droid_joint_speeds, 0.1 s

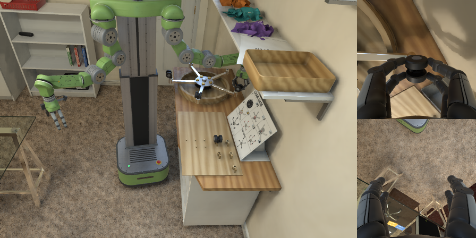R joints 52 -21 76 55 124 143 41, 326 -511 975, 0 0 -100, 86 52 0, 126, tips 18 -74 147, 18 74 147, -18 74 147, -18 -74 147. L joints 94 32 29 34 141 117 -88, 45 759 927, 0 0 -100, 71 70 0, 41, tips 19 28 145, 18 -29 145, -18 -29 146, -18 29 146. Torso joints 790. Base. Camera 1533 -119 1978, -73 20 -65, 21 98 7

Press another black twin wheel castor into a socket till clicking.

[0.00, 0.00, 0.00, 0.00, 0.00, 0.00, 0.00, 0.00, 0.000, 0.000, 0.000, 0.000, 0.000, 0.000, 0.000, 0.000, 0.000, 0.000, 0.000, 0.000, 0.00, -0.02, 0.01, 0.01, -0.01, 0.01, 0.00, 1.00, 0.000, 0.000, 0.000, 0.000, 0.000, 0.000, 0.000, 0.000, 0.000, 0.000, 0.000, 0.000, 0.000, 0.000, 0.000, 0.00]
